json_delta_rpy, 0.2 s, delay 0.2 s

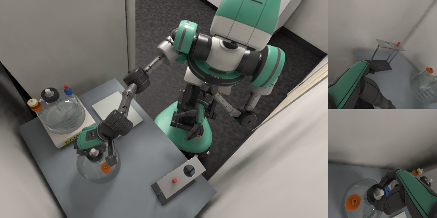R 653 -386 218, 0 0 -100, 36 -93 0, 40, tips 15 19 124, 23 75 125, 6 75 125, -10 40 66, -21 39 59. L 410 -92 151, 53 -70 -48, -76 -64 9, 96, tips 15 12 123, 21 -106 124, 4 -106 125, -13 -107 122, -28 -104 102. Base. Camera 810 -165 893, -53 -3 -85, -27 95 13

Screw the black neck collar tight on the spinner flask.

{"right": {"position": {"x": 0.7, "y": -1.5, "z": -0.3}, "rotation": {"roll": 0.0, "pitch": 0.1, "yaw": 16.8}, "grip": 0.60, "thumb": {"thumb_x": 0.0, "thumb_y": -10.1, "thumb_z": 0.0}, "index": {"index_x": 0.1, "index_y": 9.1, "index_z": 0.0}, "middle": {"middle_x": 0.0, "middle_y": 9.2, "middle_z": 0.0}}}
